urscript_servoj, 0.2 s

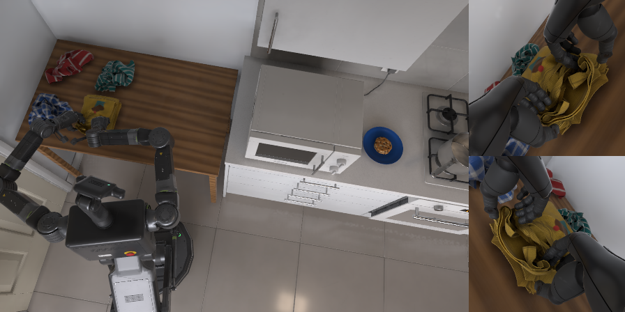R joints 104 2 -98 86 50 -75 81, 566 108 846, 12 -3 -99, 98 19 11, 33, tips 15 24 124, 21 69 125, 4 74 124, -12 69 122, -28 71 109. L joints 82 54 -69 95 81 -54 -5, 600 225 847, 12 -4 -99, -74 66 -11, 32, tips 15 -25 124, 21 -74 125, 4 -70 125, -12 -69 122, -28 -71 110. Torso joints 178. Base. Camera -193 -400 2441, 33 -8 -94, -11 -99 5
servoj([1.8065, 0.0424, -1.7051, 1.5073, 0.8768, -1.3130, 1.4075]) # right
rq_move(169) # right
set_thumb([0.015, 0.024, 0.124]) # right
set_index([0.021, 0.069, 0.125]) # right
set_middle([0.004, 0.074, 0.124]) # right
set_ring([-0.012, 0.069, 0.122]) # right
set_little([-0.028, 0.071, 0.109]) # right
servoj([1.4391, 0.9512, -1.1992, 1.6548, 1.4092, -0.9428, -0.0875]) # left
rq_move(170) # left
set_thumb([0.015, -0.025, 0.124]) # left
set_index([0.021, -0.074, 0.125]) # left
set_middle([0.004, -0.070, 0.125]) # left
set_ring([-0.012, -0.069, 0.122]) # left
set_little([-0.028, -0.071, 0.110]) # left
set_torso([0.178])
set_base([0.000, 0.000, 0.0000])

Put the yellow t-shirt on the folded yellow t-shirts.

servoj([1.8128, 0.0422, -1.7031, 1.5160, 0.9055, -1.3157, 1.4121]) # right
rq_move(171) # right
set_middle([0.004, 0.073, 0.125]) # right
set_ring([-0.013, 0.069, 0.122]) # right
servoj([1.4485, 0.9555, -1.2030, 1.6642, 1.4172, -0.9772, -0.0779]) # left
rq_move(214) # left
set_thumb([0.016, -0.041, 0.120]) # left
set_index([0.021, -0.068, 0.124]) # left
set_middle([0.004, -0.067, 0.124]) # left
set_ring([-0.012, -0.068, 0.121]) # left
set_little([-0.028, -0.069, 0.110]) # left
